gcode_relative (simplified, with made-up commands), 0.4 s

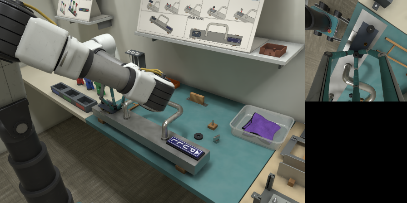R 404 9 93, 0 0 -100, 100 -7 0, 15, tips 0 -14 199, 12 7 199, -12 7 199. Base. Camera -146 -763 672, 61 59 -52, 66 -75 -8

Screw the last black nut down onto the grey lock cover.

G91 G1 X-0.2 Y0.3 Z-0.3 A-0.1 B0.2 C-42.6 S0.4
M100 (index) 0.2 1.1 0.7
M100 (middle) -0.5 -1.3 0.1
